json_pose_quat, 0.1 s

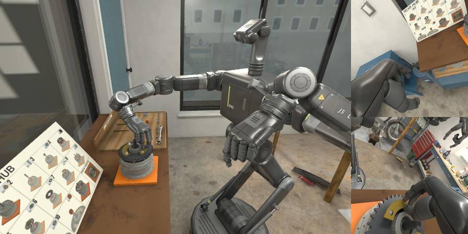R 527 -28 147, -1 16 -99, -55 82 14, 0, tips 13 39 123, 24 56 126, 6 51 124, -10 43 56, -22 42 51. L 361 360 300, 0 -1 -100, -100 1 0, 33, tips 15 -14 124, 15 -80 125, 6 -43 74, -10 -40 66, -21 -39 60. Base. Camera 672 670 617, -35 -83 -43, -92 39 0
{"right": {"position": [0.527, -0.028, 0.147], "rotation": [0.017, -0.288, 0.954, 0.078], "gripper": 0.000, "thumb": [0.013, 0.039, 0.123], "index": [0.024, 0.056, 0.126], "middle": [0.006, 0.051, 0.124], "ring": [-0.010, 0.043, 0.056], "little": [-0.022, 0.042, 0.051]}, "left": {"position": [0.361, 0.360, 0.300], "rotation": [0.003, 0.705, -0.709, 0.003], "gripper": 0.033, "thumb": [0.015, -0.014, 0.124], "index": [0.015, -0.080, 0.125], "middle": [0.006, -0.043, 0.074], "ring": [-0.010, -0.040, 0.066], "little": [-0.021, -0.039, 0.060]}, "base": [0.000, 0.000, 0.000]}

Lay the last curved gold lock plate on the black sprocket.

{"right": {"thumb": [0.015, 0.039, 0.123], "index": [0.023, 0.055, 0.125], "middle": [0.006, 0.055, 0.125], "ring": [-0.010, 0.041, 0.059], "little": [-0.022, 0.041, 0.054]}, "left": {"rotation": [0.003, 0.704, -0.710, 0.003], "thumb": [0.014, -0.013, 0.124], "middle": [0.007, -0.043, 0.074]}}
